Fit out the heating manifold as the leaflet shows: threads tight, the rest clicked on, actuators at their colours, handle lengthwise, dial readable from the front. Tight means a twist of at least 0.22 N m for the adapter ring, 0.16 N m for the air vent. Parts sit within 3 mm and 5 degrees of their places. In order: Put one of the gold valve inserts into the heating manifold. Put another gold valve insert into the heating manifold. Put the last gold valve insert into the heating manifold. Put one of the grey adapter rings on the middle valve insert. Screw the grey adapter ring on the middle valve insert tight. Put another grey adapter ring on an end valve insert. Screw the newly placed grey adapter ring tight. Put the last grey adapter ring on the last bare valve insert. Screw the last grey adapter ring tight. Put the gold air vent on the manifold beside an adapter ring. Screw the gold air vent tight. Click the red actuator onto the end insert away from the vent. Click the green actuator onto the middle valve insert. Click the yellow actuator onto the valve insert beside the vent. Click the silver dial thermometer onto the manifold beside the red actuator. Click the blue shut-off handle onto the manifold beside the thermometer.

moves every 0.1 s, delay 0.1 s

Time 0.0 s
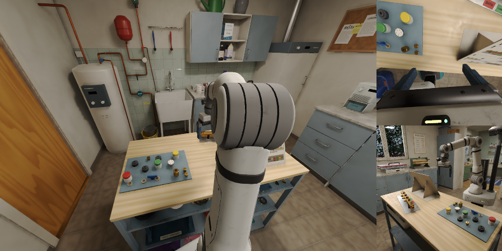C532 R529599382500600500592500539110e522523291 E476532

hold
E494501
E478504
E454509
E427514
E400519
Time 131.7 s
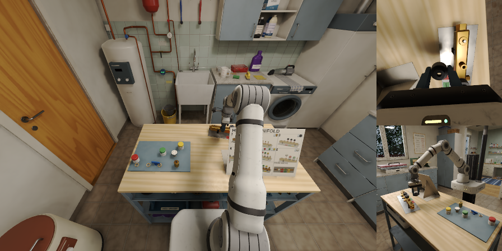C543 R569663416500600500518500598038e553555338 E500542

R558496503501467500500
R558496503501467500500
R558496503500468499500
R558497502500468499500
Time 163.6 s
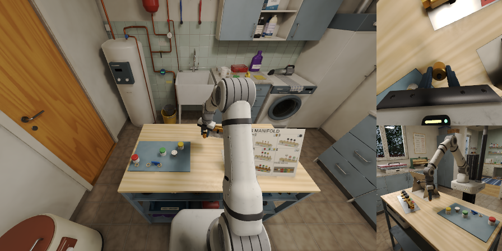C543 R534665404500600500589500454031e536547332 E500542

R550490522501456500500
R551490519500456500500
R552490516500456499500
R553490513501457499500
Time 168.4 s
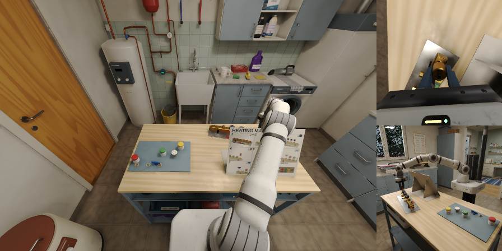C543 R638666415500600499524499403031e589582340 E500542

R500501500501558500500
R500501500501558500500
R500501500501558500500
R500501500501558500500
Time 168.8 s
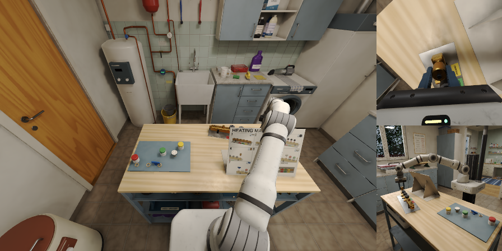C543 R638666415500600500444500417031e589583340 E500542

R500501500501558500500
R500501500501557500500
R500501499501553500500
R500501499500545500500
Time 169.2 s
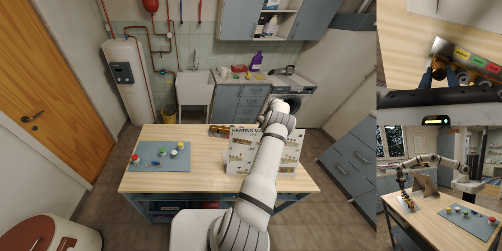C543 R638666415500600500401500484031e589583340 E500542

R500501499500527500500
R500501499500511500500
hold
hold
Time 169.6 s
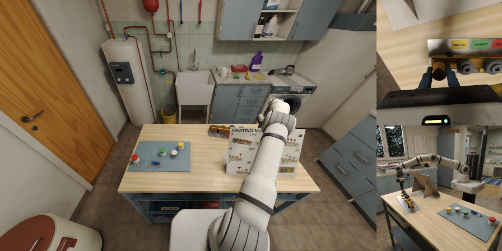C543 R638666415500600500402500518031e589583340 E500542

R500501499500500500510
hold
hold
hold
R500500500
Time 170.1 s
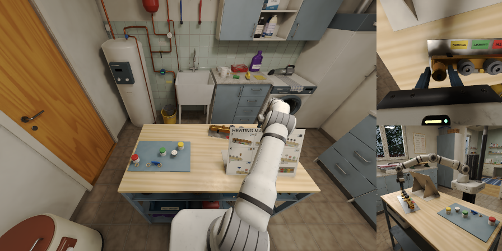C543 R638667415500600500402500518041e589583340 E500542

hold
R500500500500497500500
R500499500500482500500
R500499500500464500500
R500500500501452500500
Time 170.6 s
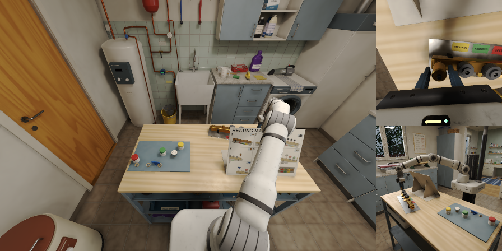C543 R638667415500600500400500500041e589583340 E500542

R500500500501446500500
R500499500500443499500
R500500499500443499500
R499500500500443500500
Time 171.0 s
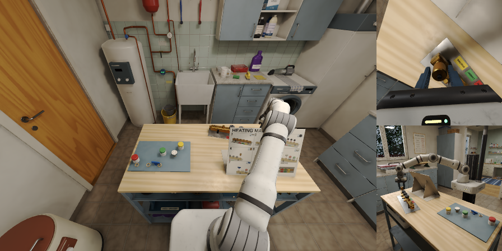C543 R638667415500600500430501429041e589582340 E500542

R500500499500443500500
R500500500500443500500
R500500500500443500500
R500500500500443499500
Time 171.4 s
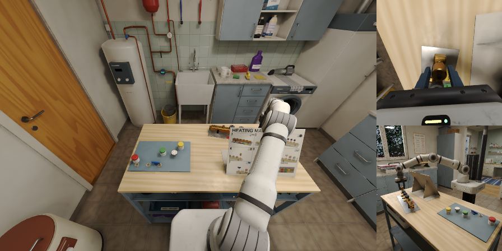C543 R638667415500600501505501400041e589582339 E500542

R500500499500443499500
R500499499500443500500
R500500500499443500500
R500500500500443499500
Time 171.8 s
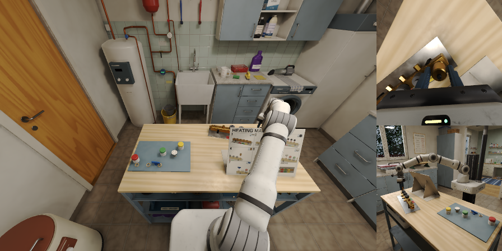C543 R638667415500600501577501436041e589582339 E500542

R499500500500442499500
R500499500500443500500
R500500500500443500500
R500500500500443500500
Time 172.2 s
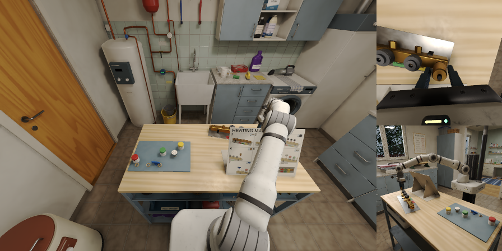C543 R638667415500600500599500514041e589582340 E500542

R500499499500444499500
R500500499500448499500
R500500500500455500500
R500499500500472500500
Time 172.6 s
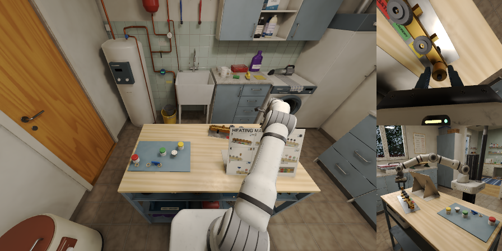C543 R638667415500600500560500580041e589582339 E500542

hold
hold
R500500500500500500460
hold
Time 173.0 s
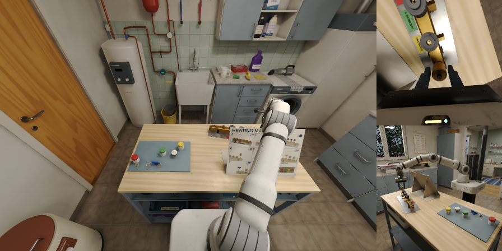C543 R638667415500600500546500589041e589582339 E500542

hold
hold
R500500500500504500500
R500500500500519500500
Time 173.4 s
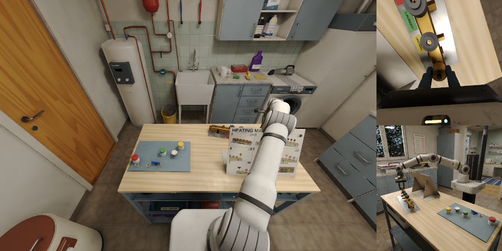C543 R638667415500600500546500589031e589582340 E500542

R500500500500536500500
R500500500500548500500
R500500500500554500500
R500500500500556500500
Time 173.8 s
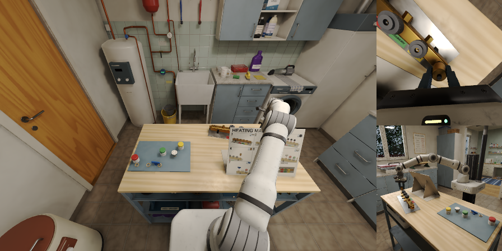C543 R638667415500600500586500552031e589582340 E500542

R500500500500557501500
R500500500500557501500
R500500500500557500500
R500500500501557500500
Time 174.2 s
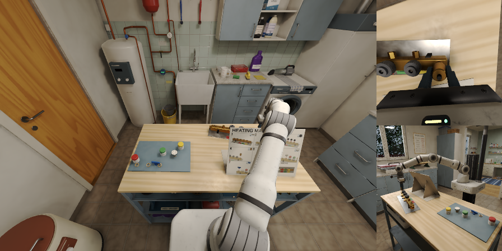C543 R638667415500600500596500472031e589583340 E500542

R500500500501558501500
R500500500501558501500
R500500500501557500500
R500500500501557500500
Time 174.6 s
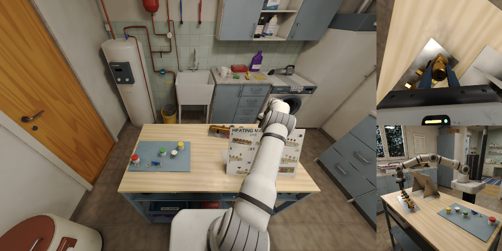C543 R638667415500600500543500410031e589583340 E500542

R500500500501557501500
R500500500501557500500
R500500500501557500500
R500500500501557500500
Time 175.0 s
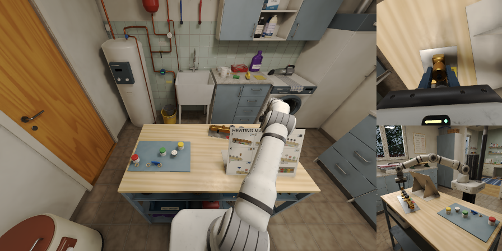C543 R638667415500600499463500407031e589583340 E500542

R500500500501557500500
R500500500501558500500
R500500500501557500500
R500500500501552500500
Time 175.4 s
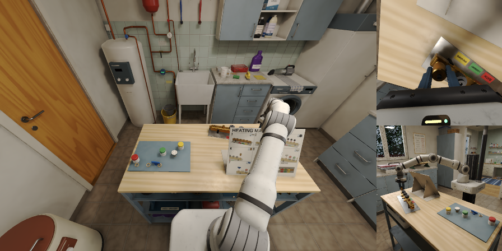C543 R638667415500600499410500456031e589583340 E500542

R500500500501545500500
R500500500501527500500
R500500500501510500500
hold
